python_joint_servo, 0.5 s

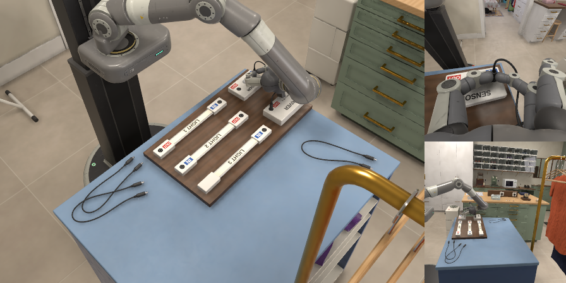R joints -23 64 1 72 -13 128 -110, 429 320 924, -89 21 -41, 23 97 0, 3, tips 0 -16 160, 30 103 173, 0 10 161, -30 94 176. Torso joints 768. Base. Camera 1172 -621 1988, -46 43 -77, 72 70 -3
arm.servo_j([-0.394, 1.110, 0.016, 1.255, -0.225, 2.241, -1.921])
arm.gripper.move(0.003)
arm.move_thumb(0.000, -0.016, 0.160)
arm.move_index(0.030, 0.103, 0.173)
arm.move_middle(0.000, 0.010, 0.161)
arm.move_ring(-0.030, 0.094, 0.176)
torso.move(0.768)
base.move(0.000, 0.000, 0.000)

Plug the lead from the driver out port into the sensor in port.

arm.servo_j([-0.394, 1.120, 0.016, 1.251, -0.219, 2.230, -1.919])
arm.gripper.move(0.000)
arm.move_thumb(0.000, 0.007, 0.142)
arm.move_index(0.030, 0.108, 0.170)
arm.move_middle(0.000, -0.023, 0.135)
arm.move_ring(-0.030, 0.096, 0.175)
